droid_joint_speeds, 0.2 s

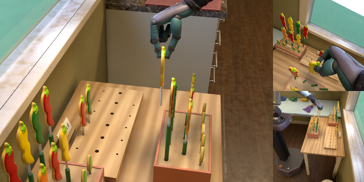R joints -36 19 1 107 -17 15 47, 480 330 393, -4 28 -96, 99 17 0, 0, tips 15 36 125, 16 55 126, 6 44 67, -10 42 59, -21 41 54. Torso joints 822. Base. Camera 250 1181 863, 28 -78 -56, -94 -34 2

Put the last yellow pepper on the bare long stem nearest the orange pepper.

[-0.02, -0.14, 0.00, 0.12, 0.00, 0.00, 0.01, 1.00, 0.000, 0.000, 0.000, 0.000, 0.000, 0.000, 0.000, 0.000, 0.000, 0.000, 0.000, 0.000, 0.000, 0.000, 0.000, 0.000, 0.000, 0.000, 0.00]
